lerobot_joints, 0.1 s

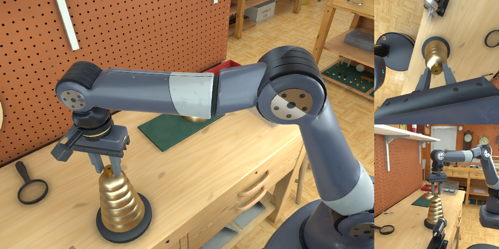R joints -43 40 49 0 90 94, 463 376 216, 1 1 -100, 77 63 1, 32. Torso joints 411. Base. Camera 29 487 715, 58 -46 -67, -63 -77 -2
{"j1.pos": -43.0, "j2.pos": 39.9, "j3.pos": 49.3, "j4.pos": -0.2, "j5.pos": 90.0, "j6.pos": 93.7, "grip.pos": 29, "t1.pos": 411.3, "forward.pos": 0.0, "left.pos": 0.0, "turn_left.pos": 0.0}

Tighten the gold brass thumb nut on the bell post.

{"j1.pos": -43.1, "j2.pos": 40.2, "j3.pos": 48.8, "j4.pos": -0.3, "j5.pos": 90.5, "j6.pos": 66.3, "grip.pos": 29, "t1.pos": 411.3, "forward.pos": 0.0, "left.pos": 0.0, "turn_left.pos": 0.0}
